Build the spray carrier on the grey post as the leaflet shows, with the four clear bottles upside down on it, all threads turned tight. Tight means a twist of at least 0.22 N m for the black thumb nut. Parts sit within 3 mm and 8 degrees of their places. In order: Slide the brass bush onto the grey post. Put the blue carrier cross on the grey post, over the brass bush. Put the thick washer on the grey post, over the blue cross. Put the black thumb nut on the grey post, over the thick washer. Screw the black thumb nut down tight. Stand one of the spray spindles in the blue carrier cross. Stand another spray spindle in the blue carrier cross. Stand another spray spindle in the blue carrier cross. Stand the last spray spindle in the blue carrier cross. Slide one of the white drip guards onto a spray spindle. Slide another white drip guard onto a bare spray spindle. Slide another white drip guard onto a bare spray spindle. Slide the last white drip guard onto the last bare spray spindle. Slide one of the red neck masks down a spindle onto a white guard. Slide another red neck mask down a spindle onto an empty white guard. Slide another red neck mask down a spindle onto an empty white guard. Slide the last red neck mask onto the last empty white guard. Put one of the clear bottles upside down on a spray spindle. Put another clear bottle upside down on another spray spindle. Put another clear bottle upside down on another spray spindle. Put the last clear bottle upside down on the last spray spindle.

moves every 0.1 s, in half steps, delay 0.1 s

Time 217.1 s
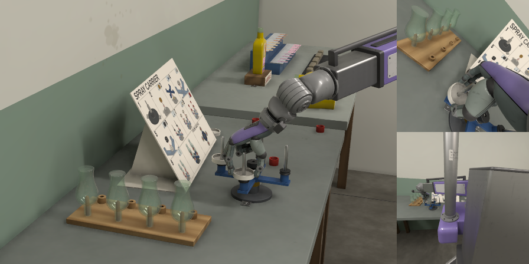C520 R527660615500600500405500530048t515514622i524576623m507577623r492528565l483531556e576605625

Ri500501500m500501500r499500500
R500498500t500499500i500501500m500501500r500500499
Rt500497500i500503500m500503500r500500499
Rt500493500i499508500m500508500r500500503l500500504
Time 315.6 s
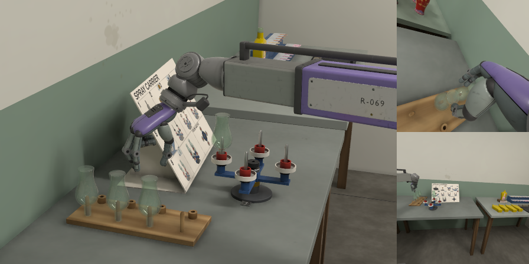C520 R472641583500600500408500462050t514515622i524579623m507580623r492531578l482532570e516590582

hold
R502524497
R502548494
R501558496
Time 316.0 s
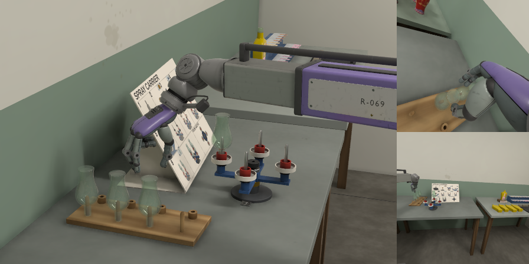C520 R472646582500600500408500462050t514515622i524579623m507580623r492531578l482532570e517594581

R501550498t501502500i500498500m500498500
R501534498t501505500i500495500m500495500
R503520500m500495500
Ri500495500m500495500
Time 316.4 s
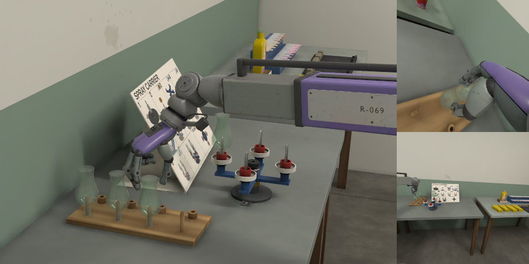C520 R472653582500600500408500462044t515517622i524577623m507577623r492531578l482532570e516600581

R502502501t500502500i500494500m500495500
Ri500494500m500495500
Rt500503500i500494500m500495500
Rt500504500i500494500m500495500
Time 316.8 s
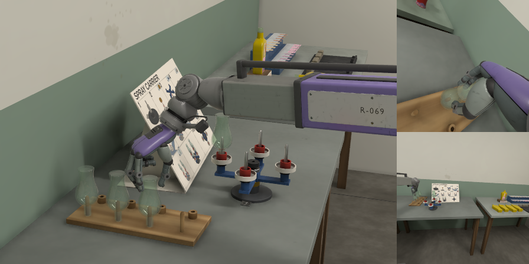C520 R472654582500600500408500462035t515520622i524570623m507571623r492531578l482532570e516601581

Rt500505500i500494500m500495500
Rt499500500i500494500m500499500
Rt500505499i499497499m500498499
Rt501512497i499496499m499495498r500499497l501500498
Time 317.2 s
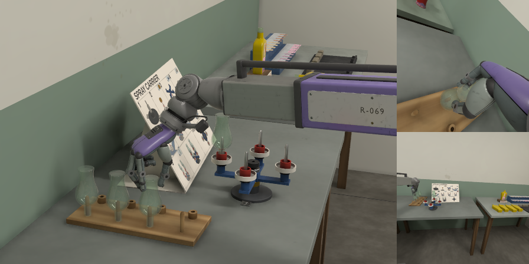C520 R472654582500600500408500462031t515520622i525565623m507568623r492531578l482532570e516601581

Rt502515496i499496499m499494498r500499496l502499496
hold
Ri499493499m500493498r500499496l502499496
Rr500499496l501499496
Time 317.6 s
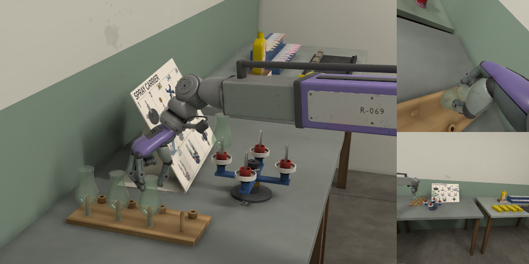C520 R472654582500600500408500462029t515523622i524566623m506567623r492530575l483531566e516601581

R503490500r500499496
R503480500r500499496l501499496
R501464498t501514497r500499496l501500496
R500446500498500499500
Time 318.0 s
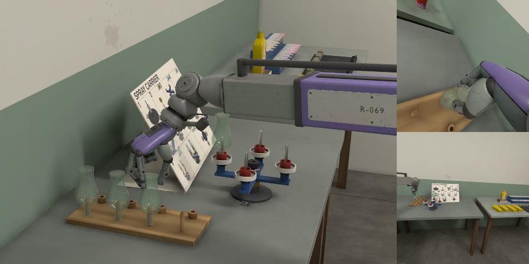C520 R472652582500600500408500462028t515522622i524564623m506567623r492529571l484530562e516600581

R502422501r500499496
R506404505t501516496i499493498m500493497r500499496l500500498
R515392513500504500500t501518495i498492498m500492497r500500496
R527390527500508500500t502519495m500491497l500501499
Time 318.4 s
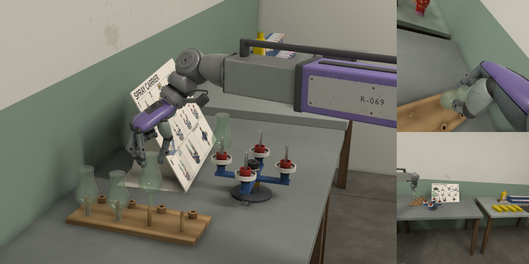C520 R472637582500600500408500462028t515522622i524564623m506567623r492528567l484530558e516588582

R542398544497512500500r500500497l500501499
R558410560496514499500r499500497
R568426572496518499500
R574440579497520498500
